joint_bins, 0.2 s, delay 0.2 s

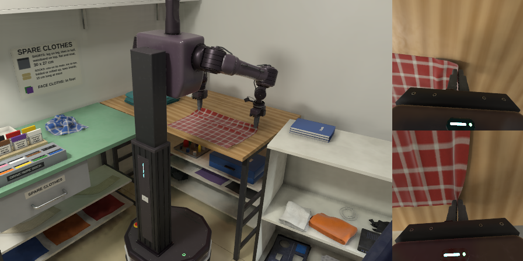R joints 69 31 -92 62 -70 -9 29, 552 -223 838, -1 2 -100, 100 0 -1, 3. L joints 75 28 -104 60 -66 -1 34, 559 213 838, -2 -1 -100, 100 0 -2, 3. Torso joints 821. Base. Camera -1088 -1038 1661, 71 55 -43, 62 -78 2

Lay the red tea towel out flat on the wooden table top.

133 143 127 157 127 124 141 14 132 144 132 156 125 120 138 13 128 128 128 128
